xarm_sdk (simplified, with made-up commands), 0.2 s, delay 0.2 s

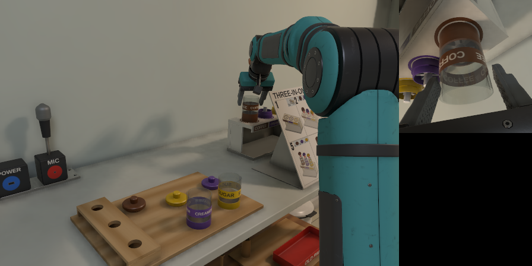R 571 -709 1015, 35 -42 -84, 77 64 0, 69. Camera 114 316 1249, 52 -79 -31, -83 -56 2
arm.set_servo_cartesian([570.7, -708.9, 1015.1, -179.9, 33.1, 129.8])
arm.set_gripper_position(533)

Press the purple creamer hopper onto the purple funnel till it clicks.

arm.set_servo_cartesian([560.0, -689.2, 1056.5, -179.9, 33.2, 129.8])
